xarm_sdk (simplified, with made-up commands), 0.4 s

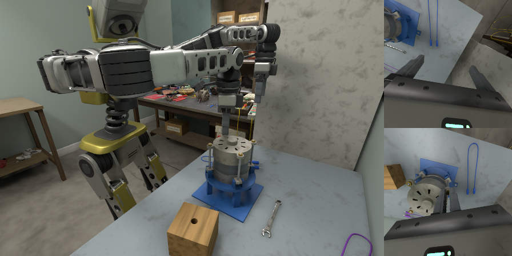R 448 -11 191, 0 0 -100, -26 97 0, 9. L 518 194 259, 0 0 -100, 0 100 0, 110. Base. Camera 592 -540 426, -41 83 -39, 90 43 -2
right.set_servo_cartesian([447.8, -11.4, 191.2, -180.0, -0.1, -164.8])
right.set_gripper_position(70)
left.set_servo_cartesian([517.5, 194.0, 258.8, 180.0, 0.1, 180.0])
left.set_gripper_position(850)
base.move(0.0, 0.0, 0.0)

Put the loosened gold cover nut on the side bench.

right.set_servo_cartesian([449.3, -11.5, 193.2, -179.9, 0.3, -123.0])
right.set_gripper_position(0)
left.set_servo_cartesian([517.8, 194.0, 258.7, 180.0, 0.1, 180.0])
base.move(-0.2, 0.0, 0.0)
